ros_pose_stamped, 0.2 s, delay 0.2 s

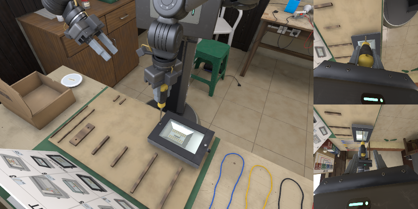R 462 -138 307, 7 72 -70, -99 -4 -14, 44. L 502 55 211, 1 1 -100, -82 57 0, 32. Base. Camera 938 155 651, -65 -18 -74, -29 96 3
right_pose: {position: {x: 0.4618, y: -0.1378, z: 0.3073}, orientation: {x: -0.683, y: 0.617, z: 0.232, w: 0.314}}
right_gripper: {position: 0.0437}
left_pose: {position: {x: 0.5024, y: 0.0548, z: 0.2107}, orientation: {x: -0.464, y: 0.886, z: 0.001, w: 0.004}}
left_gripper: {position: 0.0316}
base: {forward: 0.0000, left: 0.0000, turn_left: 0.000}

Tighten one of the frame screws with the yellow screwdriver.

right_pose: {position: {x: 0.4628, y: -0.1376, z: 0.3069}, orientation: {x: -0.683, y: 0.618, z: 0.232, w: 0.314}}
left_pose: {position: {x: 0.5028, y: 0.0548, z: 0.2066}, orientation: {x: -0.165, y: 0.986, z: 0.000, w: 0.002}}
left_gripper: {position: 0.0004}
base: {forward: 0.0001, left: 0.0000, turn_left: 0.000}
